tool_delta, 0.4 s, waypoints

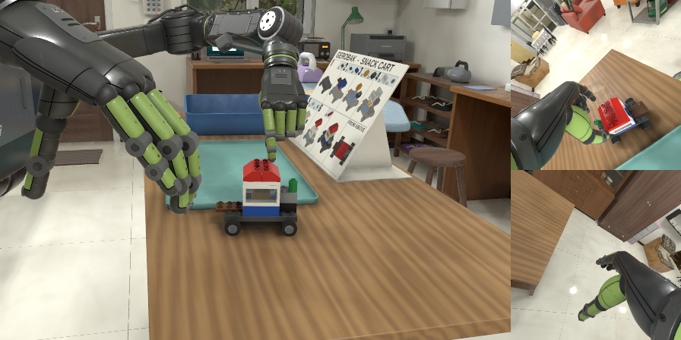R -110 134 365, 1 100 0, 100 -1 -4, 96, tips 15 -12 123, 21 106 124, 4 106 125, -13 107 122, -28 104 102. L 31 232 842, -1 100 -1, -3 1 100, 46, tips 15 -5 124, 15 -89 125, 6 -43 74, -10 -40 66, -21 -39 59. Base. Camera 1180, 1 31 95, 100 -2 0

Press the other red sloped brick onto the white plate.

R500500500t500500500 L500502477500500500521t500517499i500486499m500500500r500500500l500500501 B500500500
